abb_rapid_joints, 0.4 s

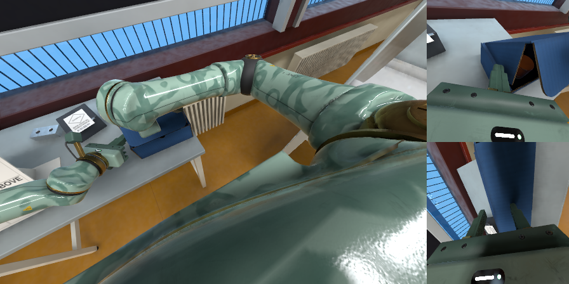R joints 76 13 -80 115 85 -133 48, 459 3 1038, 61 0 -79, -79 1 -61, 52. L joints 90 47 -125 119 -9 -45 120, 494 109 954, 72 -53 -45, -59 -81 1, 0. Torso joints 367. Base. Camera 110 -33 1386, 42 -25 -87, -50 -86 0
T_ROB_R: MoveAbsJ [76.1,12.6,-80.4,114.8,84.9,-132.7,48.5], vmax, fine, tool0;
T_ROB_R: g_MoveTo 52.4;
T_ROB_L: MoveAbsJ [89.7,46.9,-125.0,119.4,-8.7,-45.2,119.7], vmax, fine, tool0;
T_ROB_L: g_MoveTo 0.0;
Set_torso [367.3];
Set_base [0.0,0.0,0.0];

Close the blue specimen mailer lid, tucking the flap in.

T_ROB_R: MoveAbsJ [73.2,12.9,-79.9,110.0,76.9,-126.0,40.3], vmax, fine, tool0;
T_ROB_R: g_MoveTo 50.8;
T_ROB_L: MoveAbsJ [89.9,46.1,-125.6,118.8,-7.2,-44.9,119.3], vmax, fine, tool0;
Set_base [0.0,0.1,0.0];
